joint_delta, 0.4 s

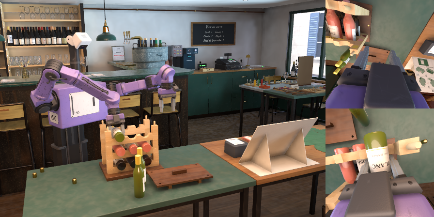R joints 136 6 51 107 90 69 -92, 479 -24 1005, 34 -15 -93, -41 -91 -1, 54. L joints 105 42 93 75 -33 -133 -121, 581 260 1123, 0 0 -100, 41 91 0, 61. Torso joints 760. Base. Camera 1741 -942 1507, -69 69 -22, 71 70 -2

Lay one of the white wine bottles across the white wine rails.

R499499500499500500500510 L500501500501500500500500 B500500500
